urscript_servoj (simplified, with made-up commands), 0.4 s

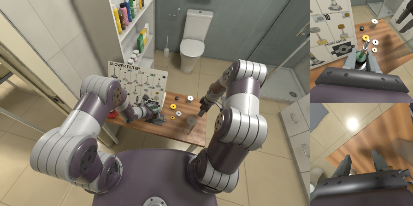R joints 19 32 33 89 0 26 -69, 432 -320 91, 0 0 -100, -77 64 0, 64. L joints -14 5 70 96 143 45 6, 427 -1 138, 54 -57 -62, -73 -68 0, 31. Torso joints 731. Base. Head 0 56. Camera 14 -1 815, 56 0 -83, 0 -100 0
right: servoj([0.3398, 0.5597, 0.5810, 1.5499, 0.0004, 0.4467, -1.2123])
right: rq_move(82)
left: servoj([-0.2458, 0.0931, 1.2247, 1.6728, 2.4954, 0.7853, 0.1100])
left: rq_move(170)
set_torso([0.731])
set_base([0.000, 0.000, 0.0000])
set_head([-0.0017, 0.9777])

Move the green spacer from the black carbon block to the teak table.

left: servoj([-0.2470, 0.0727, 1.2137, 1.6918, 2.4895, 0.7753, 0.1203])
left: rq_move(255)
set_head([-0.0007, 0.9762])
